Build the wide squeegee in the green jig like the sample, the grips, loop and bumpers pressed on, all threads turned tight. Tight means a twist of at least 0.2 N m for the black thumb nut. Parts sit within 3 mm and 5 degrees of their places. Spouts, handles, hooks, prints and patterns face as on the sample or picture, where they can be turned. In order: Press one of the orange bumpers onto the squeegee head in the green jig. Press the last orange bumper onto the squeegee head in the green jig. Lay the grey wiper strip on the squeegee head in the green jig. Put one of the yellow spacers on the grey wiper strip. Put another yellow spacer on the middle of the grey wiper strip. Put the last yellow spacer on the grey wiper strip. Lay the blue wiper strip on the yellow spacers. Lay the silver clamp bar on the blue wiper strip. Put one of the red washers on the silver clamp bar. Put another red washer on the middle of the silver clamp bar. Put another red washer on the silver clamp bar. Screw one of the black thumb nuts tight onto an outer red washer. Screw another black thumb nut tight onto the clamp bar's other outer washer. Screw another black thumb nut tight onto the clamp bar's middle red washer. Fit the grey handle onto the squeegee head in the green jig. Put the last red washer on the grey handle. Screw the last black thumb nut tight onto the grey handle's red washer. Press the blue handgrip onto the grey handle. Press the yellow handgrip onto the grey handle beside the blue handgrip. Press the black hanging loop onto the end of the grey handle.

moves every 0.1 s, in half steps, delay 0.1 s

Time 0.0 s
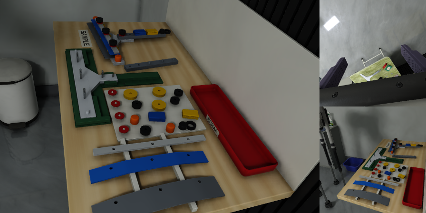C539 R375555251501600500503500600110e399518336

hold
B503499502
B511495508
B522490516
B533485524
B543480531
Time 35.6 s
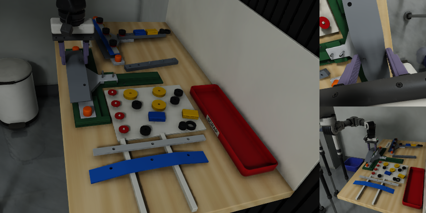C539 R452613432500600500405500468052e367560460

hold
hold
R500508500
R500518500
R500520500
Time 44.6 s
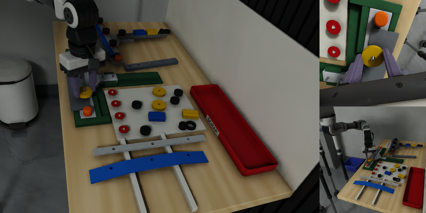C539 R464623409500600500427500431040e392567463

R501516498497500501512
R500508500
R500502500500500500500
hold
hold
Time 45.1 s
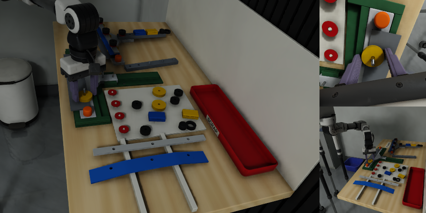C539 R465626409500600500427500431052e392569462

hold
hold
hold
R499480502
R503458503
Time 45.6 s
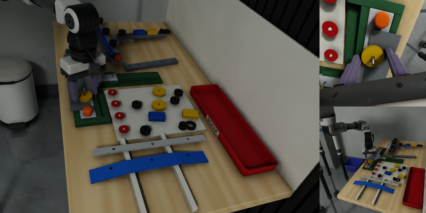C539 R464625409500600500427500431052e392569463

R518440508
R541436516500500500504
R575462529e558482498
R604494538e573498494
R614510543e579498490
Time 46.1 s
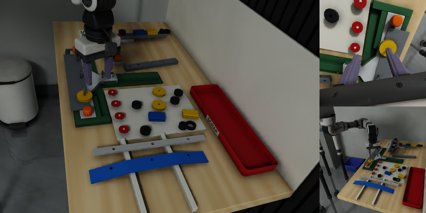C539 R476612414500600500427500431052e399562463

R615512546e579498485
R615512546e579500481
R614514543
R606522542
R593528538
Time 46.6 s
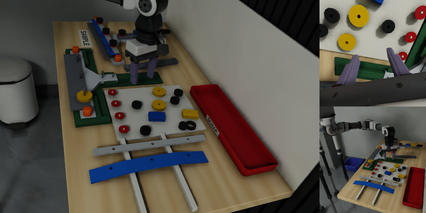C539 R507615425499600499427499431056e421562459

R565530525
R539528515
R516520507
R505508504
hold
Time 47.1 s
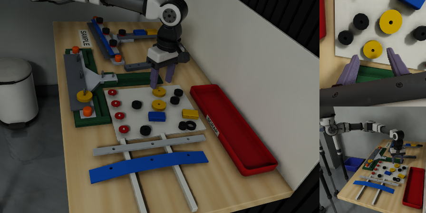C539 R520621430500600499427499431056e432563454

hold
R499510497
R499522497
R501528498
R500530500
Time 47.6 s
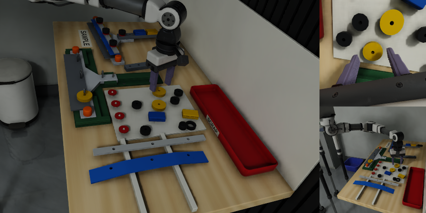C539 R519624430500600499427499431056e432564454

R500526500
R500520500
R500510500
hold
hold
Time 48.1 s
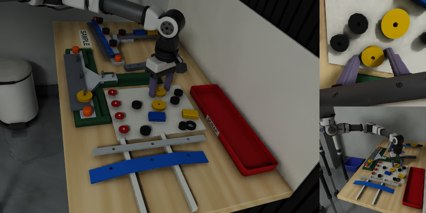C539 R519630430500600500427500431056e432567453

R500500500500500500481
hold
hold
hold
hold
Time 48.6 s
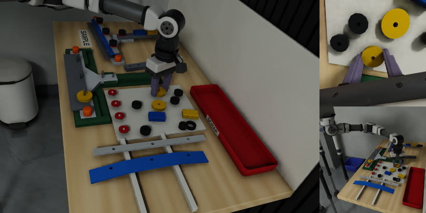C539 R519630430500600500427500431040e432567453

hold
R500500500500500500495
hold
hold
R500476500
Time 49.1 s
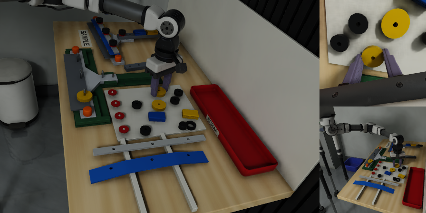C539 R519630430500600500427500431040e432567453

R497450501
R482422501e486472511
R462410502e469464519
R424424503e436470530
R390448505
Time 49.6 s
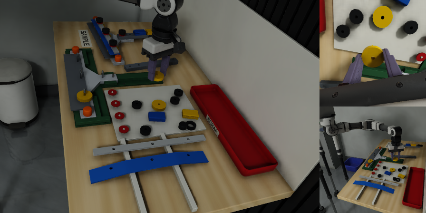C539 R514612430500600500427500431040e428561456

R374466507
R370472507
R368474506
R370474505
R377476506
